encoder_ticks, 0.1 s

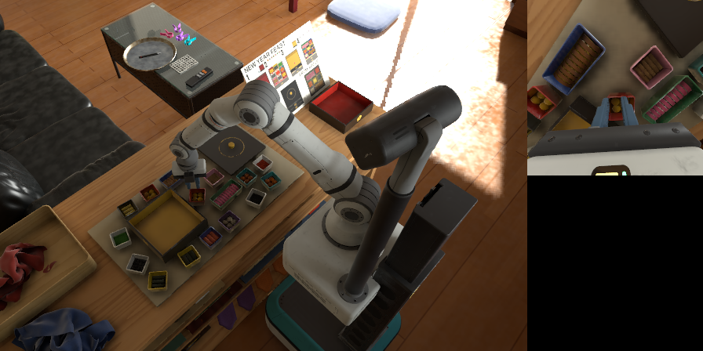R joints -23 44 98 0 37 63, 575 222 71, 0 0 -100, -63 -77 0, 21. Torso joints 494. Base. Camera -212 643 1308, 42 -41 -81, -70 -71 0
1781,2549,3169,2042,2473,2766,21,494,0,0,2048

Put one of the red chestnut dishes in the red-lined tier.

1780,2545,3176,2048,2468,2765,21,494,0,0,2048
